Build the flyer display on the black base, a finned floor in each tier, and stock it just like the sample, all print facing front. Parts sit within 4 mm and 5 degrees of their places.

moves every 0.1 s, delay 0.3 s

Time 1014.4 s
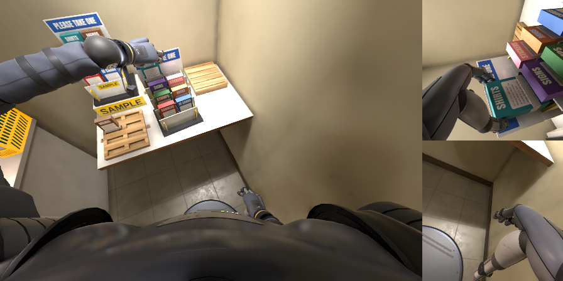C560 R534668262489599494491505599096t515488623i521606624m504606625r487607622l472604602e573593171 L437580384463560571411500454069t515496624i524412625m507412625r490457556l478458551e376544284

L501510499
L501506499
hold
hold
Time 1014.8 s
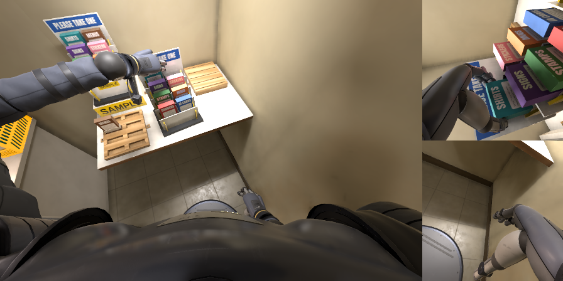C560 R534668262489599494491505599096t515488623i521606624m504606625r487607622l472604602e573593171 L436588385463560571411500454069t515496624i524412625m507412625r490457556l478458551e377549284

L500501500t501486500m500507499
Lt500494500i500503500m500503500
L500501500t500501500i500499500m500499500
L500499499t500502500i500498500m500498500
L502491495t500502500i500497500m500497500
L502482491t500503500i500496500m500496500
L492476485499501500500t500503500r500500501l500500501
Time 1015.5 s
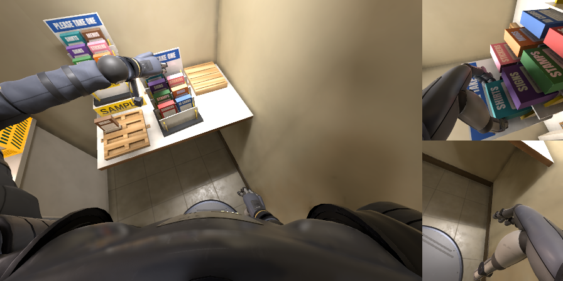C560 R534668262489599494491505599096t515488623i521606624m504606625r487607622l472604602e573593171 L437590385464560571411501454071t515497624i524411625m507411625r490457556l478458551e377550284

L477476480498501499500t500502500r500500503l501502503
L464481478498501499500r500501503l501503504
L456490477498502499500t500499500r500502506l500501504
L455504478497502499500r500501504l500500502
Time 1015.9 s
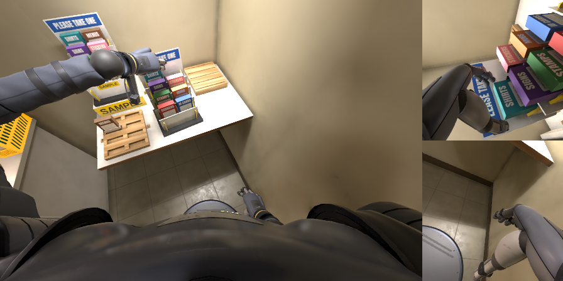C560 R534668262489599494491505599096t515488623i521606624m504606625r487607622l472604602e573593171 L437585382464560571411500454078t515500624i524407625m507407625r490457556l478458551e374547281

L458517480497501499500r500500504l500500502
L462527482498501499500r500500502
L464533482498501499500r500500502l501500502
L464534482498501499500r500500502
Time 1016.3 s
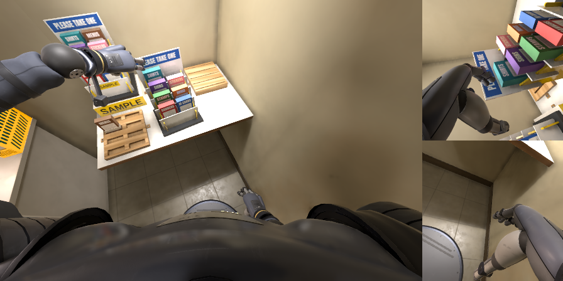C560 R534668262489599494491505599096t515488623i521606624m504606625r487607622l472604602e573593172 L419579371467563570410500457079t515501624i524406625m507406625r490459562l478460556e366544265

L464535482498501499500t500501500i500498500m500498500l501500502
L464535482498501499500r500501501
L464535483498501500500t500503500i500497500m500497500
L466532484498502500500l500501501
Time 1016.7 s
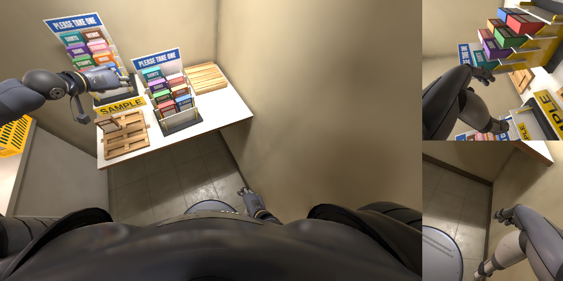C560 R534668262489599494491505599096t515488623i521606624m504606625r487607622l472604602e573593171 L403593363469566568409500458079t515500624i524406625m507406625r490459565l478460558e362546251

L467532483498502499500
L467531484498501499500
L467532484498501500500
L475530490
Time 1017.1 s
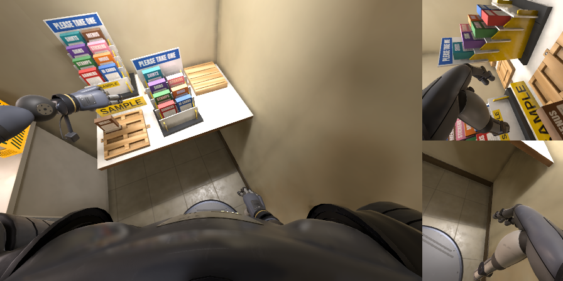C560 R534668262489599494491505599096t515488623i521606624m504606625r487607622l472604602e573593171 L389606356470568567409500459084t514503624i524403625m507404625r490460566l479460559e361547242

L484527498500501500500t500497500i500503500m500502500
L492523505t501494501l501500499
L496519507t500498500l501500500
L499512506
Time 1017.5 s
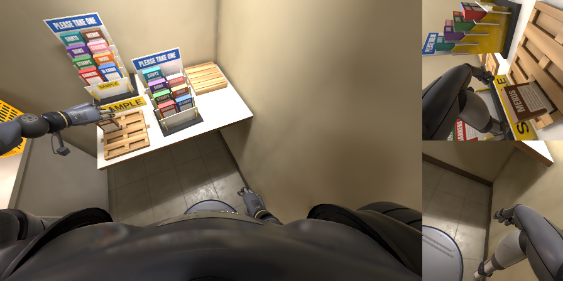C560 R534668262489599494491505599096t515488623i521606624m504606625r487607622l472604602e573593172 L374621349472570566408500461086t515504624i524403625m507403625r490460566l478461560e361548240

L500505502
Lt500501500
hold
hold
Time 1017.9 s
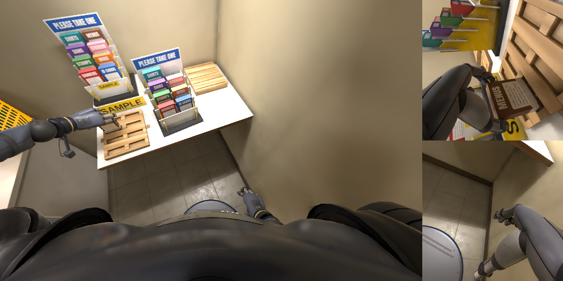C560 R534668262489599494491505599096t515488623i521606624m504606625r487607622l472604602e573593171 L371629351473570566408500462080t515500624i524406625m507405625r490460566l479461560e361552245

hold
L499500500t500494500i500505500m500505500
L499501501
Lt500494500i500505500m500505500
L500500500t500498500i499500500m500505500
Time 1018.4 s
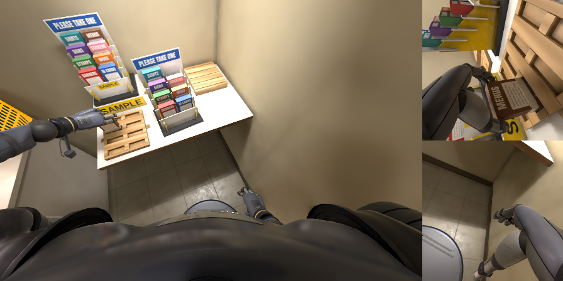C560 R534668262489599494491505599096t515488623i521606624m504606625r487607622l472604602e573593171 L371630351473570566408500462081t515501624i524406625m507405625r490460566l479461560e361552245

L500499500i500501500m500501500
Lt500493500i500504500m500502500l500500499
Lt501487500i500507500m500505499r500500497l500500498
L501498500t501483500i499508501m500507500l501500497
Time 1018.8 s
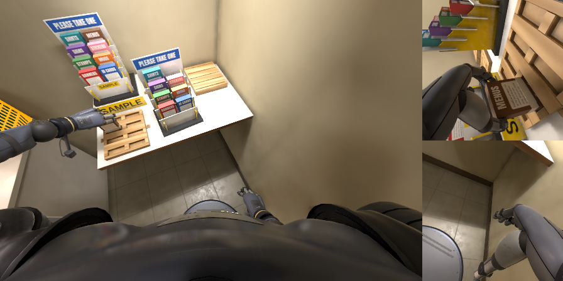C560 R534668262489599494491505599096t515488623i521606624m504606625r487607622l472604602e573593171 L371630351473570566408500462072t515497624i524409625m507410625r490460566l479461560e361552245

L502489500r500500497
L504478501i499509500m499509499r500500497l501499497
L511467505i499510500
L520459509t500484499r500500497l500500498
L523455511499499500500m500508499r500499497l500500498
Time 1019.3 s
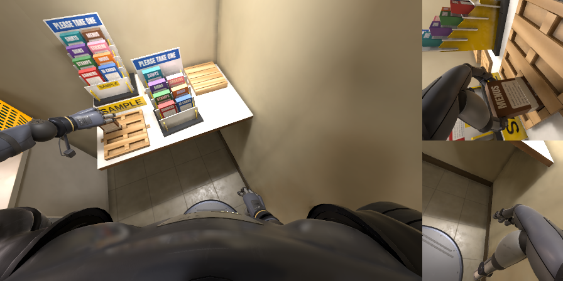C560 R534668262489599494491505599096t515488623i521606624m504606625r487607622l472604602e573593171 L372628351473570566408500462070t516494624i524410626m507410625r490460563l479461557e361552245

L524454512
L525454512t499483500r500499498l500499498
L525454512500499499500
L525454512
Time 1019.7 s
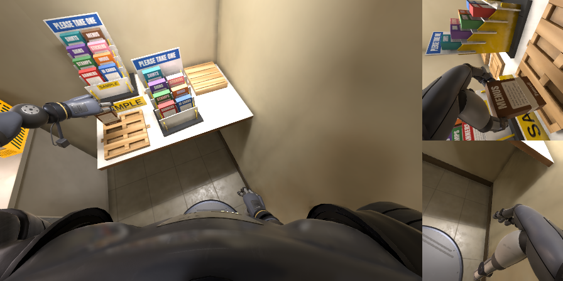C560 R534668262489599494491505599096t515488623i521606624m504606625r487607622l472604602e573593171 L377614354472570566408500462069t516495624i524411625m506411625r490460560l479461554e361548242

L525454512r500499499l500499499
L525454512500499500500
L526454512
L525454512501499500500t500483499r499499499l500499499
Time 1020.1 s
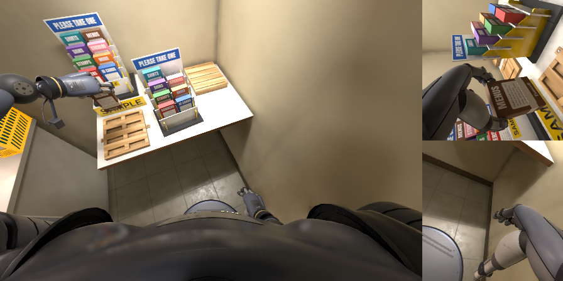C560 R534668262489599494491505599096t515488623i521606624m504606625r487607622l472604602e573593171 L389592360472571565408500460069t515495625i524411625m506411625r490459558l478460552e361547245

L525454511
L525453511500499500500
L525453512
L526455513
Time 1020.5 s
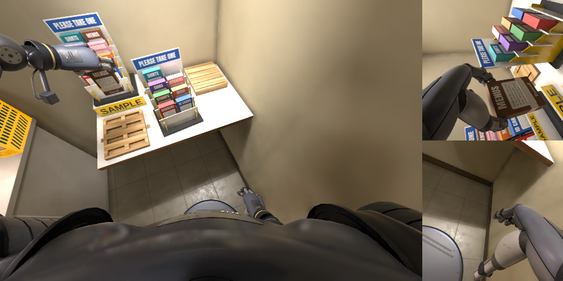C560 R534668262489599494491505599096t515488623i521606624m504606625r487607622l472604602e573593171 L400572365471570565409500459069t515495625i524411625m506411625r490458557l478458551e362545253

L529459513500499500500
L536473517
L544489521501499500500
L549498523501499500500e524490537
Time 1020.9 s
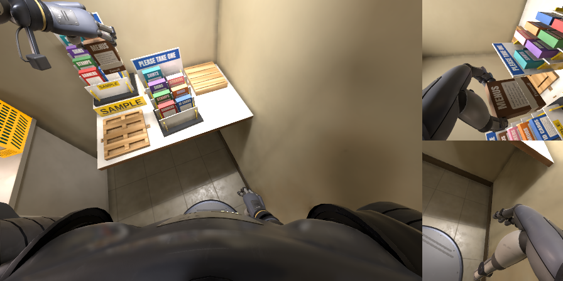C560 R534668262489599494491505599096t515488623i521606624m504606625r487607622l472604602e573593171 L411553370471571564409500458069t515495624i524411625m506411625r490458556l478458551e366541265

L549500523500498500500e526489535
L548500523
L547503522501499500500
L542514519501499500500
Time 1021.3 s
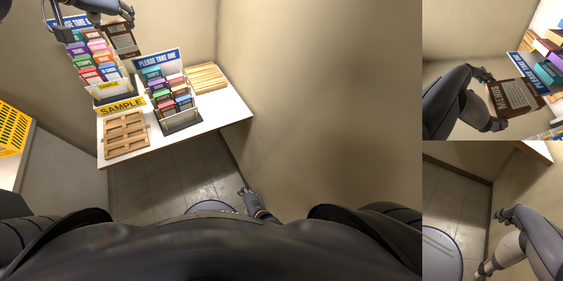C560 R534668262489599494491505599096t515488623i521606624m504606625r487607622l472604602e573593171 L428546379469571564410500457069t515495624i524411625m506411625r490458556l478458551e375536281

L534528515
L523538511
L513542507
L507535503500500500500e502514503
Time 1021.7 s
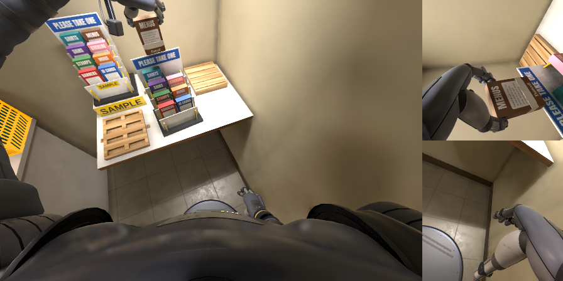C560 R534668262489599494491505599096t515488623i521606624m504606625r487607622l472604602e573593171 L448548389468571563411500455069t515495624i524411625m506411625r490458556l478458551e387534295

L504524501e501506501
L503511500e501503501
L501503499
L500499499
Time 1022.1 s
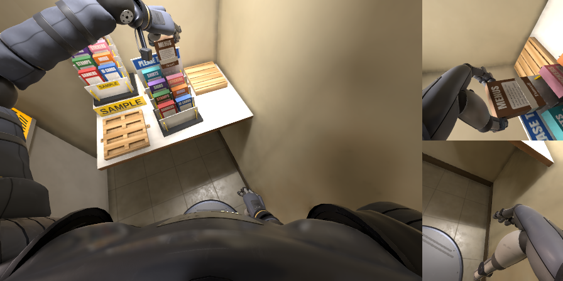C560 R534668262489599494491505599096t515488623i521606624m504606625r487607622l472604602e573593171 L455565392468571563411500454069t515495624i524411625m506411625r490458556l478458551e391541299

hold
L500500500
L499504502500499500500
L498509504499498500500
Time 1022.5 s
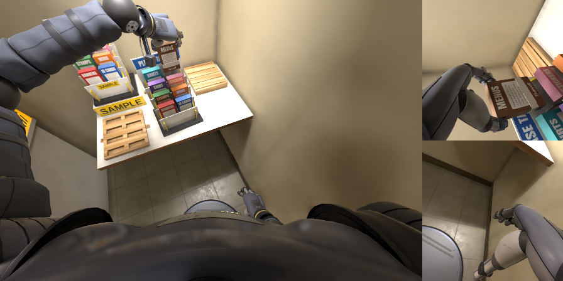C560 R534668262489599494491505599096t515488623i521606624m504606625r487607622l472604602e573593171 L456568392468571563411500454069t515495624i524411625m506411625r490458556l478458551e391541299

L498514504
L499516503
L499517501
L500518500500500501500
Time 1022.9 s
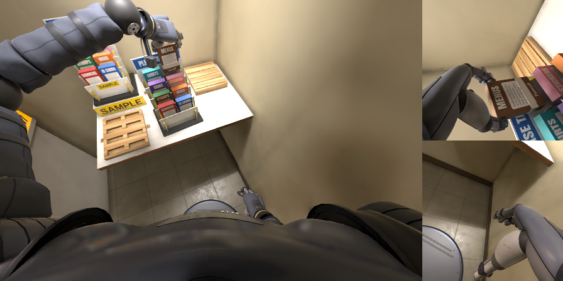C560 R534668262489599494491505599096t515488623i521606624m504606625r487607622l472604602e573593171 L455570393467571562412500453069t515495624i524411625m506411625r490458556l478458551e392542300

L501521501499500502500
L503522501499500503500
L502521501499500503500t499484499m500507500r500499500
L502517501
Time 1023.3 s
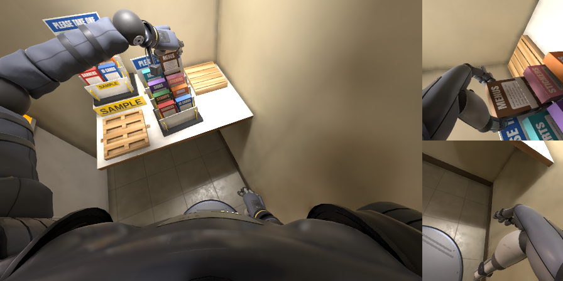C560 R534668262489599494491505599096t515488623i521606624m504606625r487607622l472604602e573593171 L455577394466571562412499453069t515495624i524411625m506411625r490458556l478458551e392546300

L501512500499500501500
L501509500
hold
hold
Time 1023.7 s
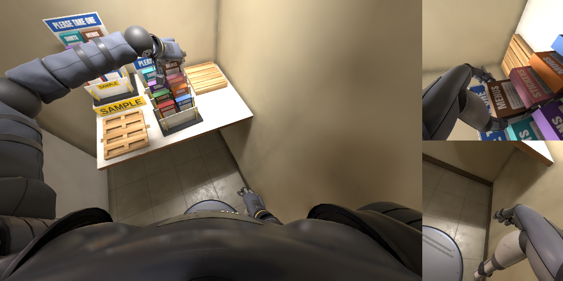C560 R534668262489599494491505599096t515488623i521606624m504606625r487607622l472604602e573593171 L456586395464571560412495453069t514495624i524411625m507411625r490457556l478458551e394549301

L500500499
hold
Lt501488500i500506500m500506500
L500501500t500496500i500502500m500502500
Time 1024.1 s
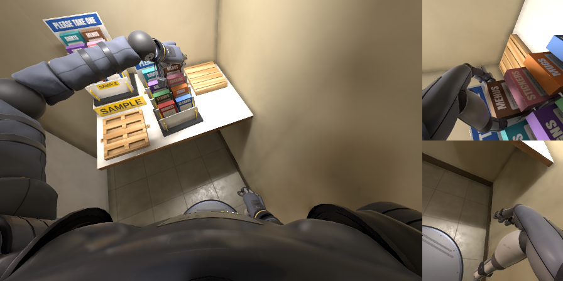C560 R534668262489599494491505599096t515488623i521606624m504606625r487607622l472604602e573593171 L456589395463571560412494453069t514495624i524411625m507411625r490457556l478458551e394550301

Lt500501500i500499500m500499500
Lt500502500i500498500m500498500
L499499500t500503500i500497500m500496500
L499489500t500503500i500496500m500496500e499490500
L500479497t500503500i500498500m500498500
L500475484
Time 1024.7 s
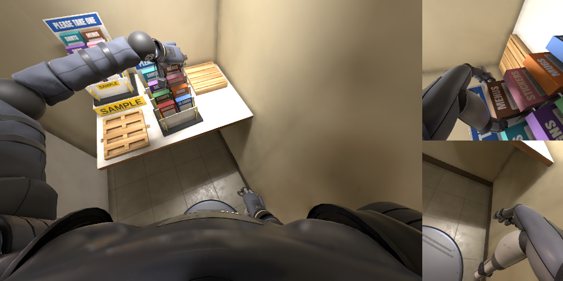C560 R534668262489599494491505599096t515488623i521606624m504606625r487607622l472604602e573593171 L456589395463571560412495453073t514497624i524409625m507409625r490457556l478458551e394551301

L499476469r500502503l501502503
L497480457t501500500r500503504l500501503
L496483451r500502506l501502505
L497485450r500500504
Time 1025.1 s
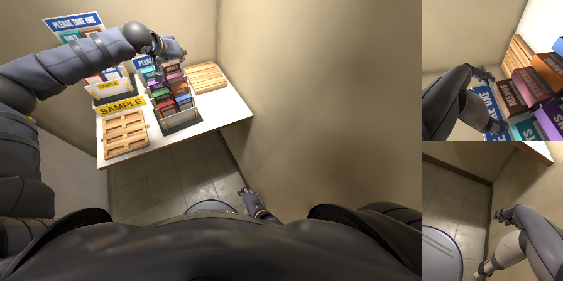C560 R534667262489599494491505599096t515488623i521606624m504606625r487607622l472604602e573592171 L456582392463571560412494453079t514500624i524407625m507406625r490457556l478458551e392546300

L498487453r500500503
L499490463r500500502l500500502e488492486
L499493474r500500502
L499497486r500500502l500500502
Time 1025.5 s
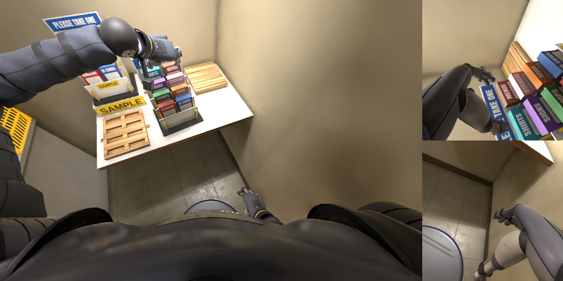C560 R534667262489599494491505599096t515488623i521606624m504606625r487607622l472604602e573593171 L455574372464571560412495453079t515500624i524407625m507406626r490460562l479460556e383543292

Lr500500502
hold
Ll501500501
hold
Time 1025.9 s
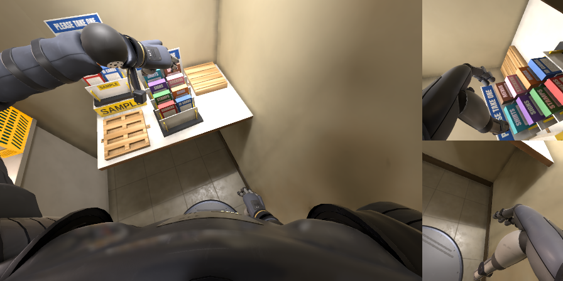C560 R534668262489599494491505599096t515488623i521606624m504606625r487607622l472604602e573593172 L454572360463571560412495453079t515500624i524407625m507406626r490460565l478460558e379542287

hold
hold
hold
hold
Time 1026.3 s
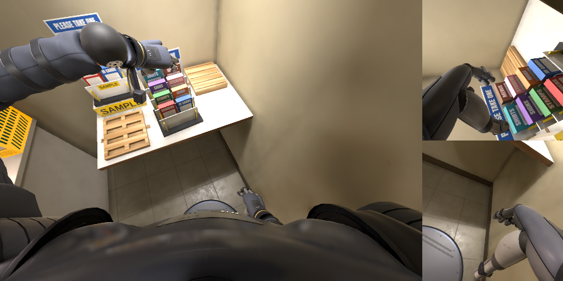C560 R534668262489599494491505599096t515488623i521606624m504606625r487607622l472604602e573593171 L454572360463571560412494453079t515500624i524407625m507406626r490460566l479461559e379542287

hold
hold
hold
hold
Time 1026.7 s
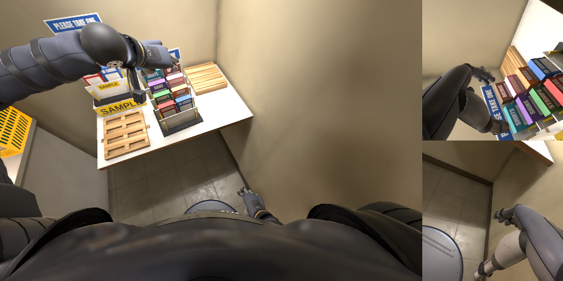C560 R534668262489599494491505599096t515488623i521606624m504606625r487607622l472604602e573593171 L454572360463571560412494453079t515500624i524407625m507406626r490460566l479461559e379542287

hold
hold
hold
hold
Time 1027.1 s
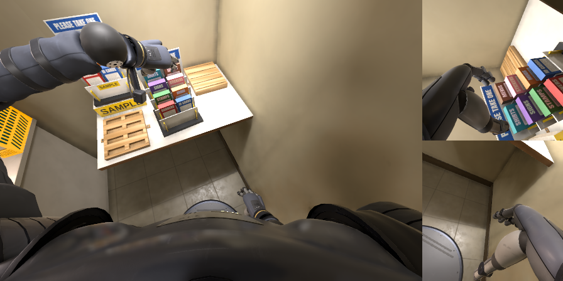C560 R534668262489599494491505599096t515488623i521606624m504606625r487607622l472604602e573593171 L454572360463571560412494453079t515500624i524407625m507406626r490460566l479461559e379542287

done
